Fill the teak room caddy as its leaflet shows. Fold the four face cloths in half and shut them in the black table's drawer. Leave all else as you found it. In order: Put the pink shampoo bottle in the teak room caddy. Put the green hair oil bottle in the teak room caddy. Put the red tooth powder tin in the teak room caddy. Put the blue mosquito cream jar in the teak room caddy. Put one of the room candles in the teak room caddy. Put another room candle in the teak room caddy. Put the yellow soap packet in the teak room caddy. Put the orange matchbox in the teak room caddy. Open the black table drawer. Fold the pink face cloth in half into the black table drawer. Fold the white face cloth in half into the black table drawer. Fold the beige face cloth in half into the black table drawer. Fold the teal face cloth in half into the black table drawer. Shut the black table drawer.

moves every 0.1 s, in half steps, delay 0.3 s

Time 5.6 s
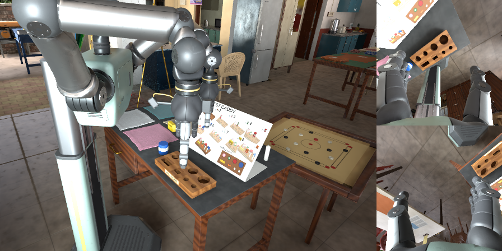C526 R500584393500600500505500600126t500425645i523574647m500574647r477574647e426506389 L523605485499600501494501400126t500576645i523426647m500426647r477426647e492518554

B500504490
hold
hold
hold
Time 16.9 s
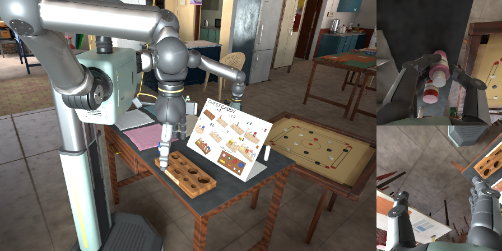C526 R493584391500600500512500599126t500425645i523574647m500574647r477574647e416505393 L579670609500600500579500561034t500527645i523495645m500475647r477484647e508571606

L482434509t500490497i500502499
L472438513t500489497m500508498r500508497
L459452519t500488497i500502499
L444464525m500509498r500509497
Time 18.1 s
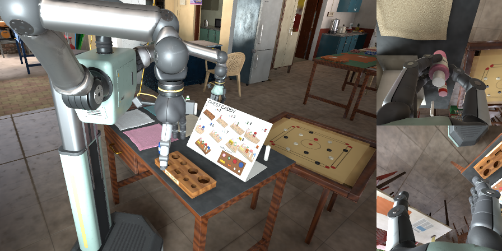C526 R492584391500600500512500599126t500425645i523574647m500574647r477574647e416506393 L550647622500600500579500561033t500526645i523497644m500475647r477484647e483557636

L435496488
L429498475e452504523
L426498463e457494517
L423496452e460494514
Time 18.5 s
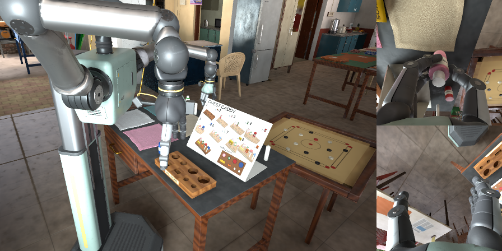C526 R493584391500600500512500599126t500425645i523574647m500574647r477574647e416506393 L536647624500600500579500561033t500526645i523497644m500475647r477484647e469561645

L424498445e470498510
L442500453e481500507
L473500476e496498501
Le502496499
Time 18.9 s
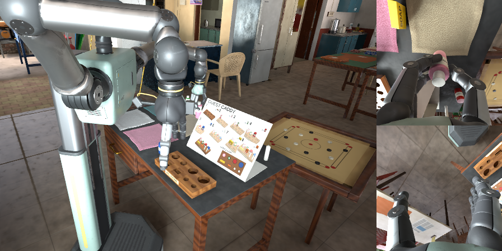C526 R492584391500600500512500599126t500425645i523574647m500574647r477574647e416506393 L518646614500600501579500561033t500526645i523497644m500475647r477484647e457562650

hold
hold
hold
hold
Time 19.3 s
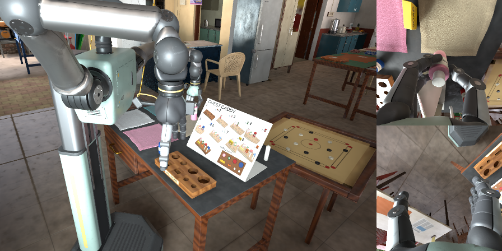C526 R493584391500600500512500599126t500425645i523574647m500574647r477574647e416506393 L515647611500600500579500561033t500526645i523497644m500475647r477484647e456562650

L487500483
L478506462
L471508444e519498493
L468506432499502498500e523500492
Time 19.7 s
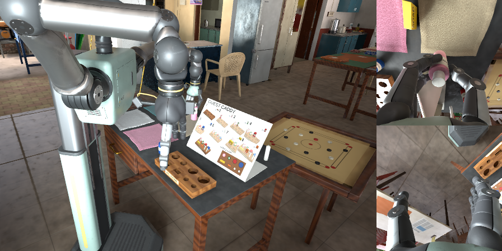C526 R492584391500600500512500599126t500425645i523574647m500574647r477574647e416506393 L514647611500600500579500561033t500526645i523497644m500475647r477484647e456562650

L466504426e533492485
L470500425
L475498422
L484498422
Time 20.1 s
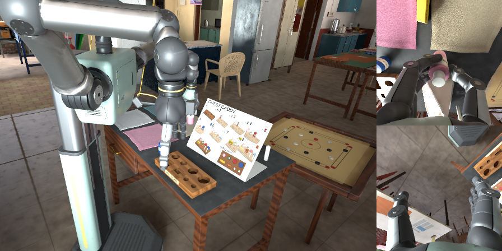C526 R493584391500600500512500599126t500425645i523574647m500574647r477574647e416505393 L508649596500600501580499561033t500526645i523497644m500475647r477484647e461561649

L487498419
L487498419e572456442
L487496419
L485496419
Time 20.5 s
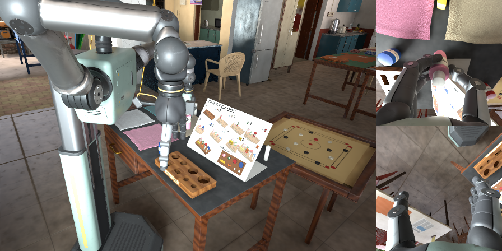C526 R493584391500600500512500599126t500425645i523574647m500574647r477574647e416505393 L504649581500600501580499561033t500526645i523497644m500475647r477484647e471555643

L481498418
L479498419498500501500
L477500413e563478415
L475502411e560480404
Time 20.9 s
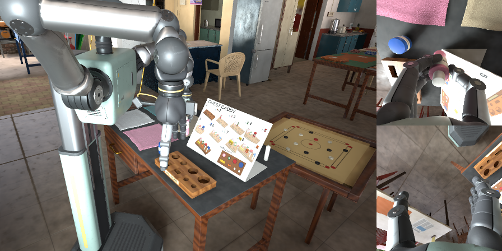C526 R493584391500600500512500599126t500425645i523574647m500574647r477574647e416506393 L501649563500600501580499561033t500526645i523497644m500475647r477484647e486547630

L475502413e555488401
L474502418e546496405
L477506427e536500414
L478510438
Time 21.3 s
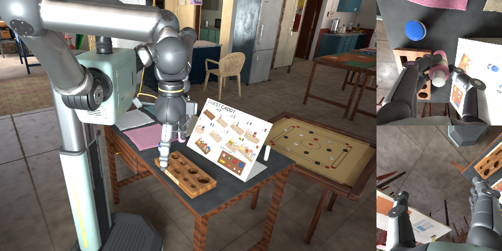C526 R493584391500600500512500599126t500425645i523574647m500574647r477574647e416506393 L496649544500600501580499561033t500526645i523497644m500475647r477484647e500542610

L484518453
L488528470
L494534483
L496534491
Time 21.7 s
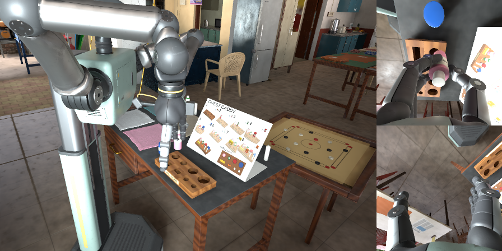C526 R492585391500600500512500599126t500425645i523574647m500574647r477574647e416506393 L492652528500600501580499560033t500526645i523497644m500475647r477484647e509542591

L497520497
hold
hold
hold
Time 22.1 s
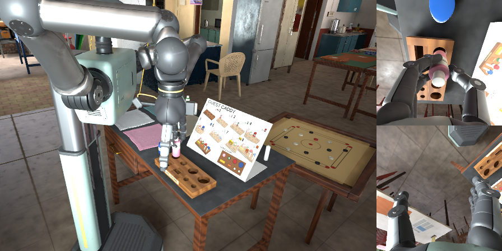C526 R493584391500600500512500599126t500425645i523574647m500574647r477574647e416506393 L491659524500600500580500561033t500526645i523497644m500475647r477484647e513548582

hold
L499498504
hold
hold
hold
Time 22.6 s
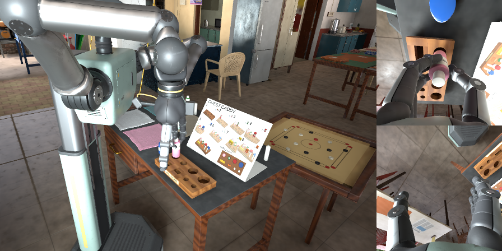C526 R492584391500600500512500599126t500425645i523574647m500574647r477574647e416506393 L490659524500600500580500561033t500526645i523497644m500475647r477484647e513548583

L497500503t500489497i500502499m500510497
L495504505
L494506508
L495508505
L499510502
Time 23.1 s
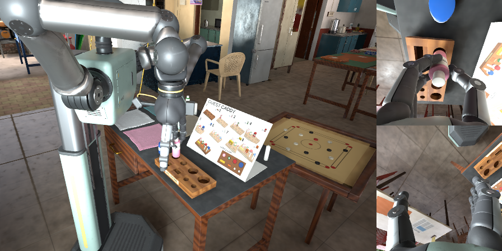C526 R492584391500600500512500599126t500425645i523574647m500574647r477574647e416506393 L490659525500600500580500561033t500526645i523497644m500475647r477484647e513549583

L500510500
L498510501
L497510503
L499510502
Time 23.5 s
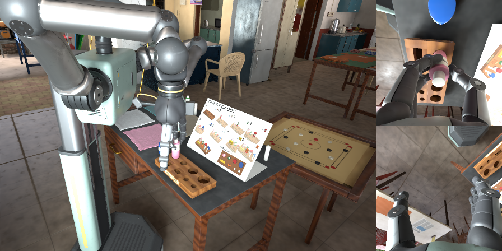C526 R492584391500600500512500599126t500425645i523574647m500574647r477574647e416506393 L490662525500600500580500561033t500526645i523497644m500475647r477484647e513551583

L499508502
L499508502
L499510502e501504496
L499510502e501504498
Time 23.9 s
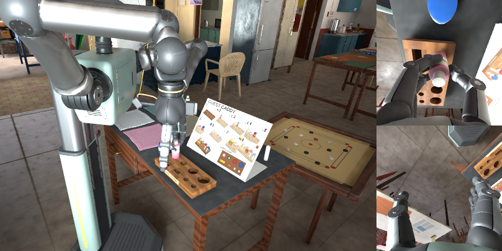C526 R492584391500600500512500599126t500425645i523574647m500574647r477574647e416506393 L490664525500600500580500560033t500526645i523497644m500475647r477484647e514552582

L499508502e501506498
L498510501
L499498502
Li500500501
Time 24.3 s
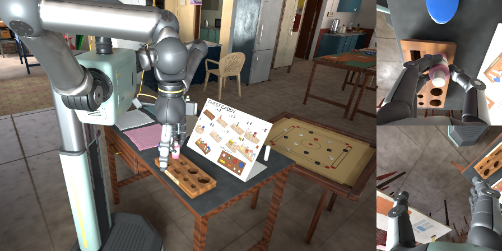C526 R492584391500600500512500599126t500425645i523574647m500574647r477574647e416506393 L490667525500600500580500561033t500527645i523498644m500476646r477484647e514554581

hold
hold
hold
hold
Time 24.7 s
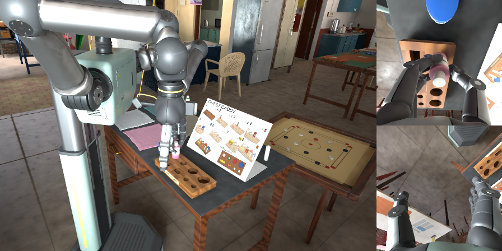C526 R492585391500600500512500599126t500425645i523574647m500574647r477574647e416506393 L490667525500600500580500561033t500527645i523498644m500476646r477484647e514554582

Lt500490498m500508498r500507498
L496500501t500495499m500504499r500503499
Lt500500499m500499500r500499500
Lt500501500i500499500
Li500498500m500499500
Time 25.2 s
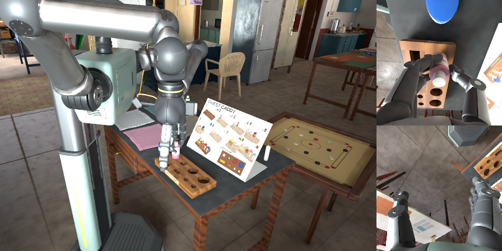C526 R492584391500600500512500599126t500425645i523574647m500574647r477574647e416506393 L490667525500600500580500561033t500527645i523498644m500476646r477484647e514554582

Lt500501500m500499500r500499500
Lt500502500i500497501m500498500r500498500
Lt500506500i500491501m500494500r500493500
Lt500509500i500485501m500492500r500485499
Lt500511500i500480501m500489500r500484500
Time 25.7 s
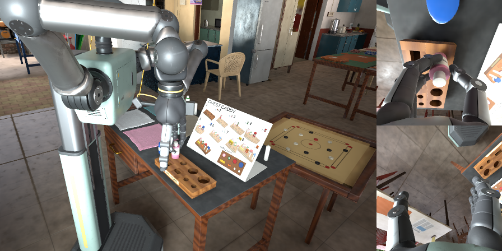C526 R492584391500600500512500599126t500425645i523574647m500574647r477574647e416506393 L490667525500600500580500560038t500529645i523497644m500473646r477482647e514554581

Lt500511500i500479502m500489500r500486500
Lt500507500i500479501m500493500
Lt500503500m500497500
Lt500500499m500501500
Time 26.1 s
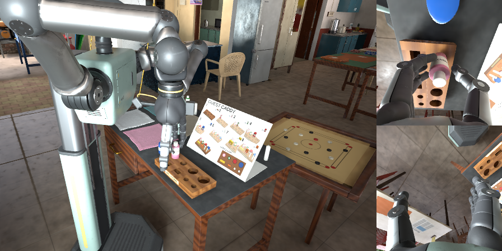C526 R492584391500600500512500599126t500425645i523574647m500574647r477574647e416506393 L490667525500600500580500561053t500536645i523483645m500466646r477470646e514554581

Lt500499500
Lt500498500m500502500
Lt500498500i500499500
hold
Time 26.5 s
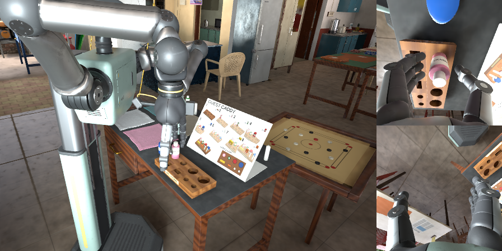C526 R492584391500600500512500599126t500425645i523574647m500574647r477574647e416506393 L490667525500600500580500561065t500542645i523464646m500460646r477462647e514554581

Lm500501500
L499498502
L499486502
L499470502
L499456502
L499446502
L501444504
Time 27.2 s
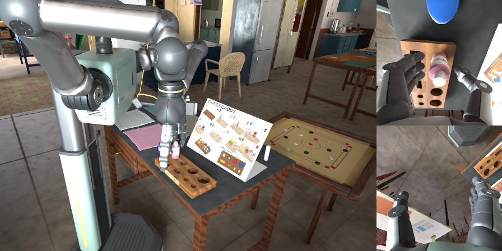C526 R493584391500600500512500599126t500425645i523574647m500574647r477574647e416506393 L490665525500600500580500560061t500540645i523462646m500462647r477462647e514552582

L504446507
L512450513
L522458519e478468535
L522468521
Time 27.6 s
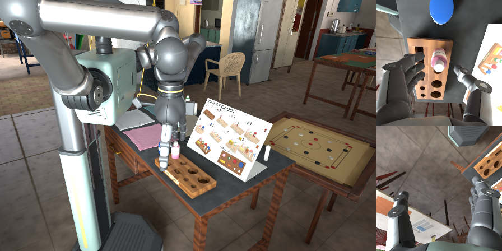C526 R492584391500600500512500599126t500425645i523574647m500574647r477574647e416506393 L490653525500600500580500561061t500540645i523462646m500462647r477462647e511544586

L519476518
L511486510
hold
hold
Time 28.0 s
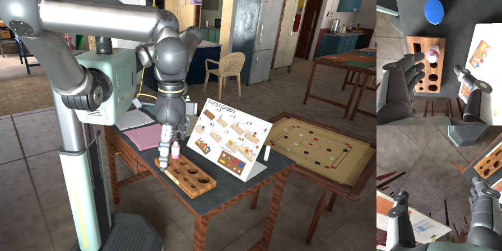C526 R492584391500600500512500599126t500425645i523574647m500574647r477574647e416506393 L494646529500600500580500561061t500540645i523462646m500462647r477462647e507539592

hold
hold
B499501501
B495507504
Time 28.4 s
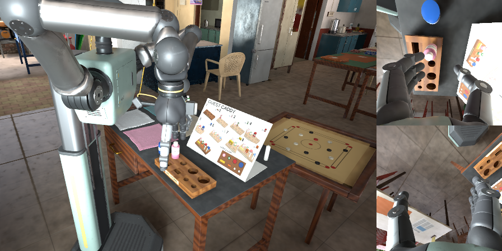C526 R492584391500600500512500599126t500425645i523574647m500574647r477574647e416506393 L496644529500600500580500561061t500540645i523462646m500462647r477462647e506538594

B487516509
B479526514
B473534519
B467542524
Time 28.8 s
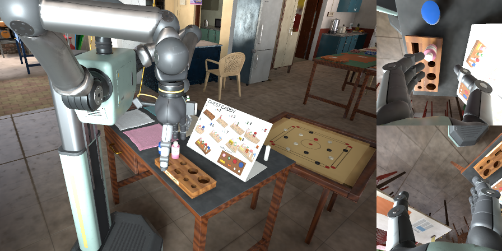C526 R493585391500600501512499599126t500425645i523574647m500574647r477574647e416506394 L495644530500600501579500561061t500540645i523462646m500462647r477462647e505538596

B462547527
B461548528
B461548528
B461548528
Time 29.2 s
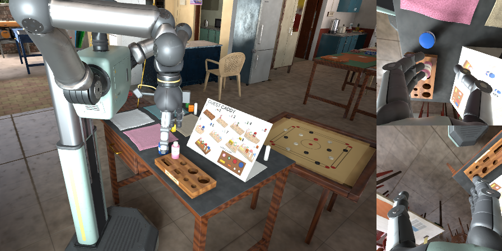C526 R489584413500600500506500600126t500425645i523574647m500574647r477574647e412505411 L484644552500600500576500565061t500540645i523462646m500462647r477462647e490538617

L498498501 B464543525
B469538522
B476531518
B483522513
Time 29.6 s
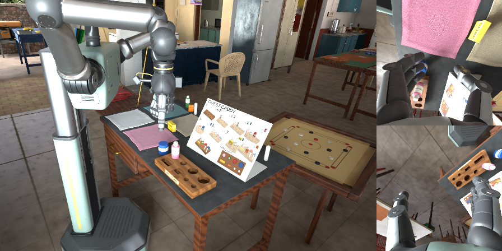C526 R482584447500600500497500600126t500425645i523574647m500574647r477574647e405506440 L464644585500600500569500572061t500540645i523462646m500462647r477462647e461538653

B490512507
hold
hold
hold
